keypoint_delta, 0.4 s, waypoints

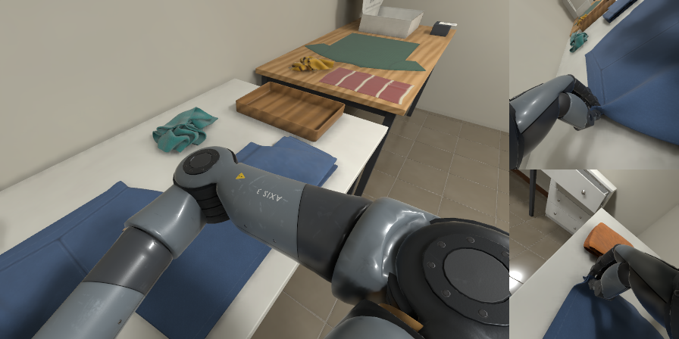R -327 479 -116, 3 100 -4, -61 -1 -79, 0, tips 16 44 120, 25 59 124, 6 60 124, -13 55 121. L -579 485 222, 3 100 5, -45 6 -89, 0, tips 17 -42 121, 25 -58 124, 6 -57 124, -13 -54 121. Base. Head -35 42. Camera 1318, 0 67 74, 100 0 0

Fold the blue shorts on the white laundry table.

R507463521506500487506499487t505523488i498483492m500492497r500499500 L504476505501501500500501500t504474487i498519492m500509496r500500500 B500500500 E501500
